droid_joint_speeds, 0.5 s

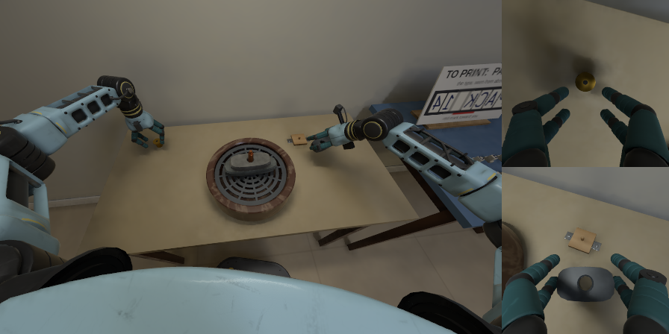R joints 60 55 -67 96 71 -51 93, 598 -202 94, 50 36 -79, 58 -81 0, 70, tips 18 -43 131, 19 43 131, -19 48 131, -19 -48 131. L joints 78 58 -87 62 -92 81 -60, 541 459 60, 0 0 -100, 43 -90 0, 45, tips 19 31 131, 19 -31 131, -19 -31 131, -19 31 131. Torso joints 636. Base. Head 7 56. Camera 125 9 563, 55 7 -83, 12 -99 0

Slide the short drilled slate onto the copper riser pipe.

[0.21, -0.21, 0.00, 0.56, -0.42, -0.57, 1.00, 0.37, 0.000, 0.000, 0.000, 0.000, 0.000, 0.000, 0.000, -0.004, -0.002, 0.000, 0.004, -0.002, 0.00, 0.00, 0.00, -0.01, 0.00, -0.01, 0.00, 0.59, 0.000, 0.000, 0.000, 0.000, 0.000, 0.000, 0.000, 0.000, 0.000, 0.000, 0.000, 0.000, 0.002, 0.000, 0.000, 0.000, 0.00, 0.00]
